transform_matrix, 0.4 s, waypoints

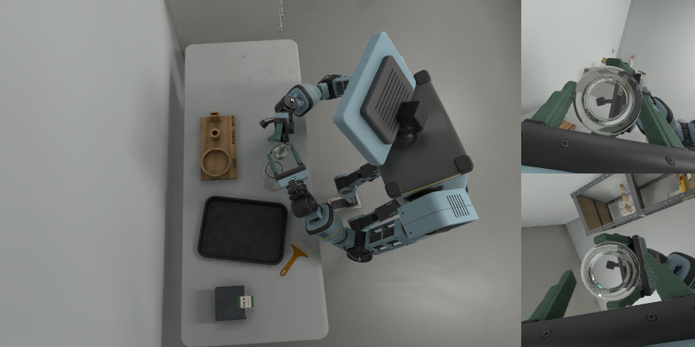R 453 -143 304, 39 88 26, -7 31 -95, 86. L 453 -117 311, 13 -98 15, -99 -13 2, 78. Base. Camera 649 393 1562, -8 -34 -94, -97 25 -1
right matrix: 0.919 -0.066 0.390 0.453 -0.352 0.311 0.883 -0.143 -0.179 -0.948 0.262 0.304; gripper: 0.086
left matrix: 0.004 -0.991 0.135 0.453 0.157 -0.133 -0.979 -0.117 0.988 0.025 0.155 0.311; gripper: 0.078
base: 0.000 0.000 0.000

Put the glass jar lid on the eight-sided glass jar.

right matrix: 0.920 -0.066 0.386 0.447 -0.349 0.311 0.884 -0.157 -0.179 -0.948 0.263 0.300
left matrix: 0.003 -0.990 0.138 0.452 0.157 -0.136 -0.978 -0.102 0.988 0.025 0.155 0.315; gripper: 0.068
base: 0.000 0.000 0.001
